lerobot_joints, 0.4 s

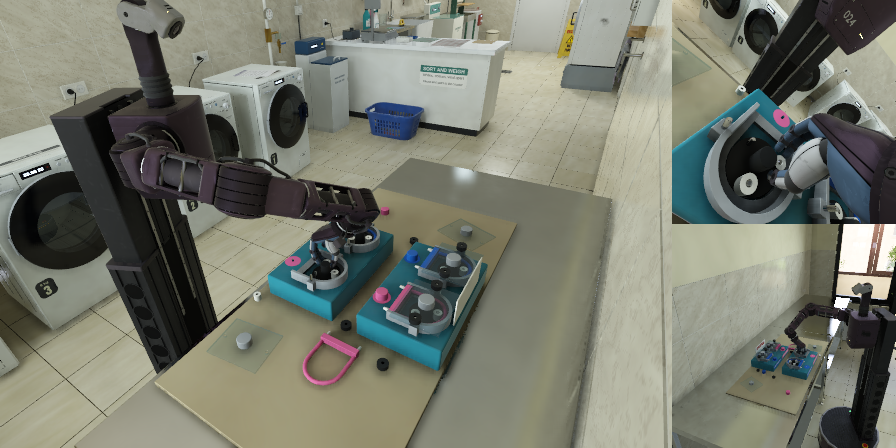R joints 96 30 -122 81 137 -78 -121, 439 -115 92, 1 1 -100, -90 43 0, 23, tips 12 21 104, 20 57 105, 5 57 105, -8 34 52, -18 33 46. Torso joints 739. Base. Camera 605 -854 691, -15 82 -55, 99 15 -5
{"j1.pos": 96.3, "j2.pos": 30.4, "j3.pos": -121.7, "j4.pos": 81.3, "j5.pos": 136.7, "j6.pos": -78.0, "j7.pos": -120.8, "grip.pos": 29, "thumb_x.pos": 12.1, "thumb_y.pos": 21.1, "thumb_z.pos": 104.4, "index_x.pos": 20.2, "index_y.pos": 56.7, "index_z.pos": 105.4, "middle_x.pos": 4.9, "middle_y.pos": 56.6, "middle_z.pos": 105.3, "ring_x.pos": -8.2, "ring_y.pos": 34.2, "ring_z.pos": 51.6, "little_x.pos": -18.0, "little_y.pos": 33.1, "little_z.pos": 46.3, "t1.pos": 738.5, "forward.pos": 0.0, "left.pos": 0.0, "turn_left.pos": 0.0}

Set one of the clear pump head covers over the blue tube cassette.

{"j1.pos": 99.9, "j2.pos": 33.1, "j3.pos": -121.0, "j4.pos": 84.8, "j5.pos": 137.8, "j6.pos": -79.0, "j7.pos": -117.5, "grip.pos": 57, "thumb_x.pos": 12.4, "thumb_y.pos": 10.0, "thumb_z.pos": 104.4, "index_x.pos": 20.3, "index_y.pos": 68.7, "index_z.pos": 105.4, "middle_x.pos": 4.9, "middle_y.pos": 68.6, "middle_z.pos": 105.3, "ring_x.pos": -8.2, "ring_y.pos": 34.1, "ring_z.pos": 54.3, "little_x.pos": -17.9, "little_y.pos": 33.1, "little_z.pos": 47.6, "t1.pos": 738.8, "forward.pos": 0.1, "left.pos": 0.1, "turn_left.pos": 0.0}
